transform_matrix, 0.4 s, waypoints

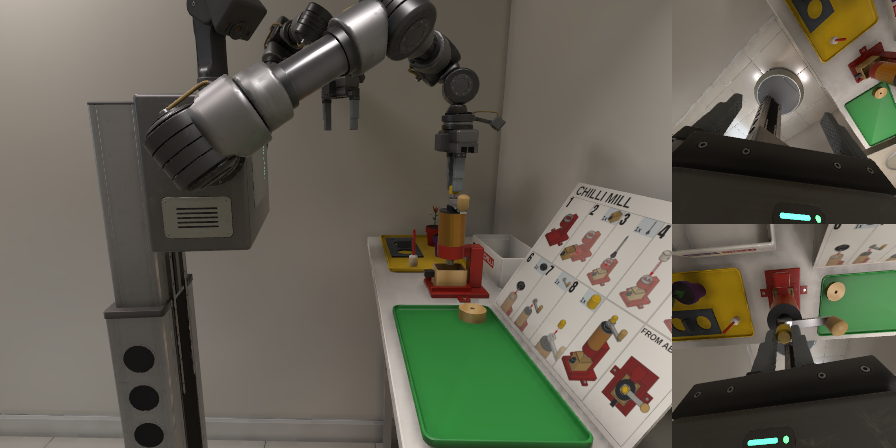R 562 1 250, 0 0 -100, 6 -100 0, 21. L 326 240 385, 0 0 -100, 52 -85 0, 110. Camera 240 -866 364, 6 97 -22, 100 -7 -1
right matrix: 0.998 0.055 0.002 0.562 0.055 -0.998 -0.001 0.001 0.002 0.001 -1.000 0.250; gripper: 0.021
left matrix: 0.855 0.519 0.000 0.326 0.519 -0.855 0.000 0.240 0.000 0.000 -1.000 0.385; gripper: 0.110

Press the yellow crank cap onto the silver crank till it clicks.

right matrix: 0.999 0.043 0.002 0.563 0.043 -0.999 0.002 0.001 0.002 -0.002 -1.000 0.227; gripper: 0.008
left matrix: 0.854 0.520 0.000 0.325 0.520 -0.854 0.002 0.239 0.001 -0.002 -1.000 0.386
